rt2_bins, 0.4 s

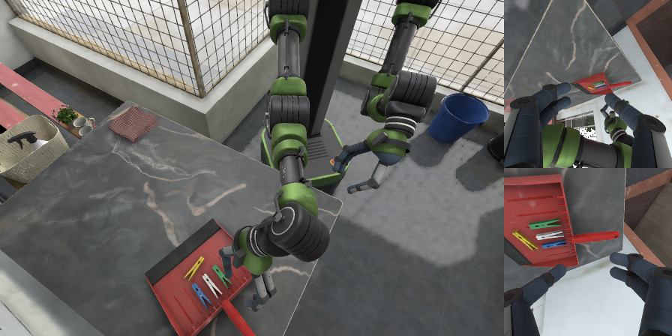R 787 -523 156, 40 -33 -85, 82 54 17, 60, tips 0 -39 137, 12 38 138, -12 38 139. L 612 -219 219, 13 -65 -75, 99 0 17, 49, tips 0 34 146, 12 -33 147, -12 -33 146. Camera 874 -507 767, -52 11 -84, 22 98 -1

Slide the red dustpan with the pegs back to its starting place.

1 128 128 128 128 128 128 135 128 128 128 128 128 128 128 128 128 128 128 128 128 128 128 154 128 128 128 128 128 128 128 128 128
